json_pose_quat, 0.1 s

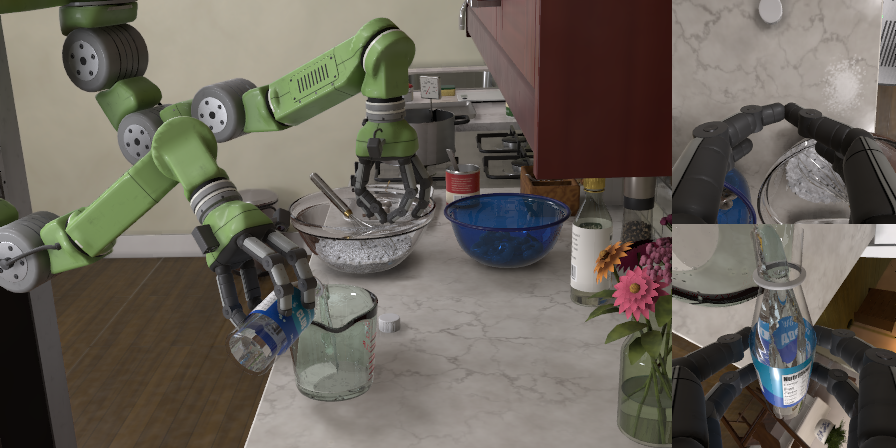R 616 -291 142, 63 -36 -69, 66 -22 72, 41, tips 18 -29 146, 18 28 146, -18 29 146, -18 -30 146. L 629 111 145, 1 0 -100, -100 -4 -1, 0, tips 18 6 144, 18 -6 144, -18 -37 147, -18 38 147. Camera 1004 -1133 542, -34 89 -30, 94 34 -5
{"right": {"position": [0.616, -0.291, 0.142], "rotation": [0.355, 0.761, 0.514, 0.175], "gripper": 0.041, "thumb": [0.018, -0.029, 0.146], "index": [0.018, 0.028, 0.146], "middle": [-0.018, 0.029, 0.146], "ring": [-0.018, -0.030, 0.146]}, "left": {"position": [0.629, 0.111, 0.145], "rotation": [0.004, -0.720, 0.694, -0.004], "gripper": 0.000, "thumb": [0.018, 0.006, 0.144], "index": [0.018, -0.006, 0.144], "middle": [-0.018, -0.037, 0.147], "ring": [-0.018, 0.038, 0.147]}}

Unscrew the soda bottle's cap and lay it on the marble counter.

{"right": {"position": [0.615, -0.290, 0.143], "rotation": [0.360, 0.758, 0.515, 0.172], "gripper": 0.026, "thumb": [0.018, -0.015, 0.142], "index": [0.018, 0.009, 0.140], "middle": [-0.018, 0.008, 0.140], "ring": [-0.018, -0.008, 0.140]}, "left": {"position": [0.617, 0.157, 0.154], "rotation": [0.003, -0.720, 0.694, 0.002], "thumb": [0.018, 0.000, 0.142], "index": [0.017, 0.003, 0.140]}}
